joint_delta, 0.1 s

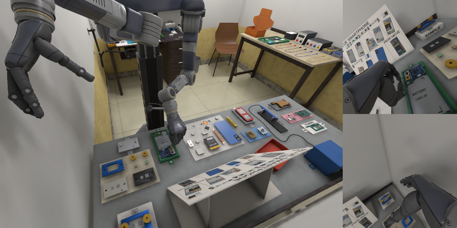R joints -20 102 62 78 -66 -90 13, 614 -333 471, 38 43 -82, 58 -80 -15, 96, tips 15 -12 123, 21 106 124, 4 106 125, -13 107 122, -28 104 102. L joints -29 16 -15 82 -33 -62 57, 508 -45 38, 22 -6 -97, -97 -8 -22, 0, tips 18 -35 106, 19 -55 108, 6 -45 64, -10 -41 58, -21 -41 52. Torso joints 631. Base. Camera 933 -218 654, -69 25 -68, 34 94 1

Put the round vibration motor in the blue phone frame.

R500500500501500499499500 L482544495435501476511500t501496498i501504498m500500500r500501501l500500500 B500500500
